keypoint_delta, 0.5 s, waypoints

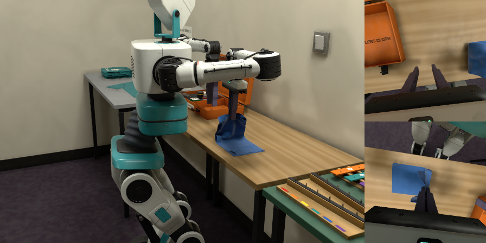R 207 463 1530, -3 100 7, -38 -8 92, 3. L 138 458 1748, 1 100 0, 38 0 -93, 44. Base. Camera 576, 0 30 95, 100 1 0

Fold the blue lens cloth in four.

R535538415490498521494496513 L500500500500500500500500500 B500500500
